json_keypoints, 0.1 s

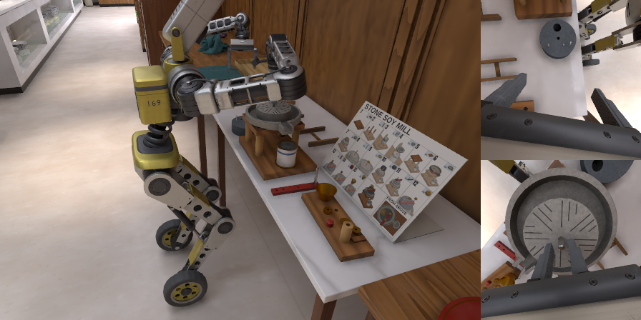R 387 -83 239, 1 0 -100, 51 86 1, 25. L 378 293 263, -13 -37 -92, -94 33 0, 110. Base. Camera -108 -1144 697, 27 80 -54, 95 -31 1
{"right": {"points": [385.4, -82.9, 359.2, 375.7, -102.1, 239.0, 398.3, -63.7, 239.3]}, "left": {"points": [393.9, 337.7, 373.2, 317.2, 314.6, 262.9, 439.7, 272.0, 262.8]}, "base": [0.0, 0.0, 0.000]}

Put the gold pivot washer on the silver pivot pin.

{"right": {"points": [387.6, -110.6, 384.0, 371.9, -139.2, 263.8, 406.5, -82.2, 264.2]}, "left": {"points": [393.7, 337.7, 373.2, 316.9, 314.6, 262.9, 439.7, 272.0, 262.8]}, "base": [-0.1, 0.1, 0.000]}
